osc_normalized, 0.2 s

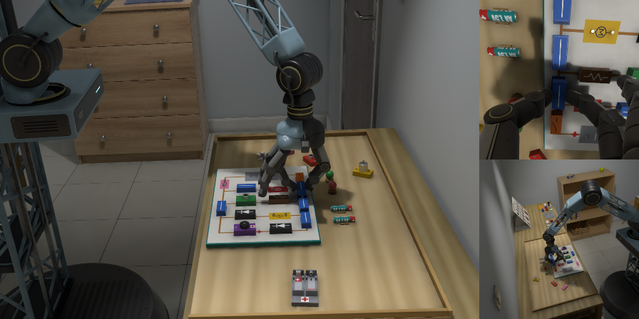R 717 -181 59, 0 0 -100, -100 5 0, 15, tips 0 -21 176, 30 94 176, 0 18 178, -30 95 176. Base. Camera 578 -1379 708, -1 90 -43, 100 -2 -6

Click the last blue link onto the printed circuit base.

[0.008, 0.003, -0.013, 0.000, 0.000, 0.000, 0.99, 0.000, 0.000, 0.000, 0.000, 0.000, 0.000, 0.000, 0.000, 0.000, 0.000, 0.000, 0.000, 0.000, 0.000, 0.000]
